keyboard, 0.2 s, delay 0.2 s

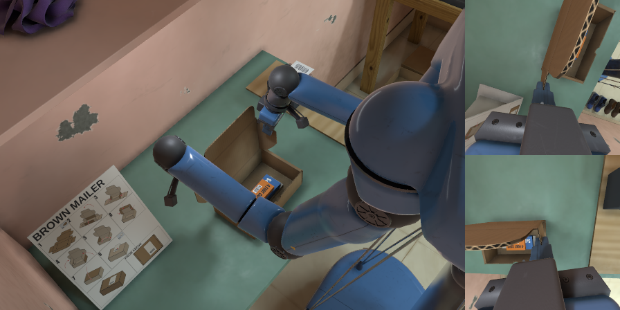R 2 1001 797, -20 97 12, 53 0 85, 2. L -189 1001 621, 14 97 20, 85 -1 -53, 2. Base. Camera 1195, -8 81 58, 99 10 0

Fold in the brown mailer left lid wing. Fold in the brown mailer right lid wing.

R> d6 f3 s2 i2 j3 x2 L> d20 f2 s3 i3 q22 j3 x2
